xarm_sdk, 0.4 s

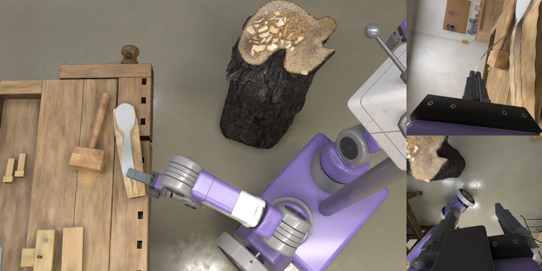R 135 -530 1105, 0 0 -100, -57 -82 0, 94. L 504 349 919, 91 41 0, 0 0 -100, 2. Camera 102 428 2371, 21 -22 -95, -72 -70 0
right.set_servo_cartesian([135.1, -529.9, 1105.0, 179.8, 0.1, -35.0])
right.set_gripper_position(850)
left.set_servo_cartesian([503.5, 349.4, 918.7, -89.9, -0.1, -65.9])
left.set_gripper_position(14)

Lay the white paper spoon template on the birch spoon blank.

left.set_servo_cartesian([480.1, 365.7, 869.6, -89.9, -0.1, -65.8])
left.set_gripper_position(0)
